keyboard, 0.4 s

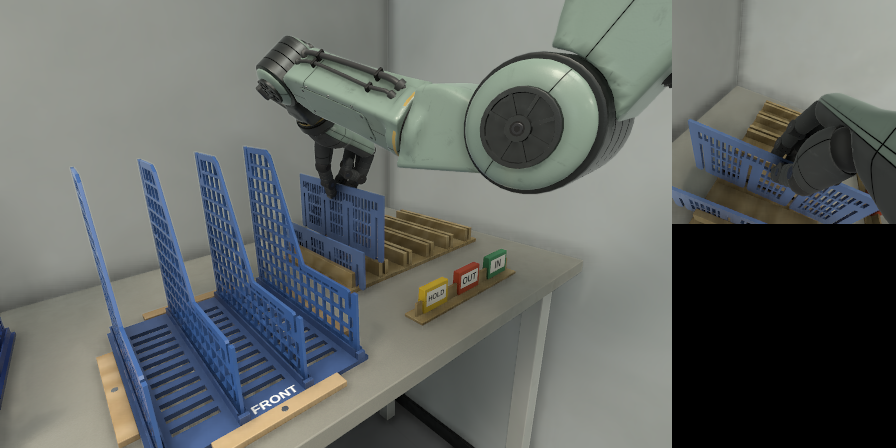R -7 165 716, -15 94 31, 82 -6 57, 0, tips 20 47 149, 31 66 150, 8 66 150, -13 50 68. Camera 325, -1 31 95, 100 5 0

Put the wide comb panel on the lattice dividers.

> a1 r50 w1 q4 ring 0 2 -1
